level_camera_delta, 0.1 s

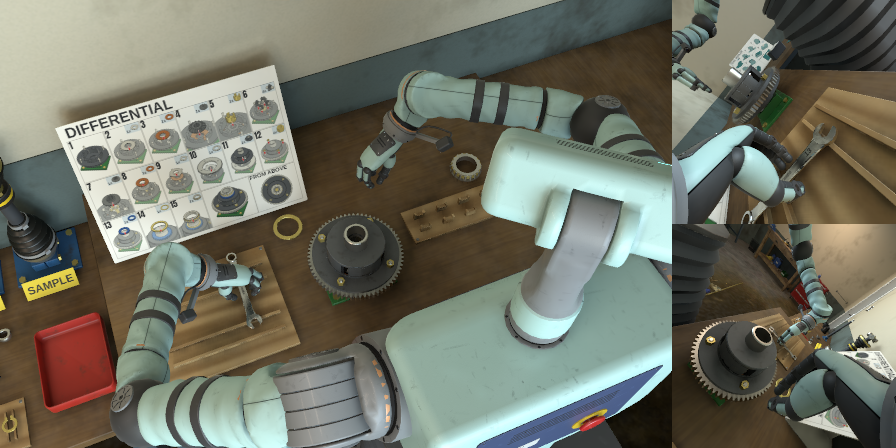R 61 1010 711, 0 100 0, -88 0 -47, 0, tips 12 30 105, 13 48 106, 5 37 63. L -196 1155 551, 4 100 5, -94 6 -34, 26, tips 12 -20 105, 17 -58 105, 4 -58 105. Base. Camera 1180, -1 85 52, 100 1 0

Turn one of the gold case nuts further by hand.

R455510479500480500500t500501500i500500500m500500500 L500500500500500500499t500500500i500500500m500500500 B500500500
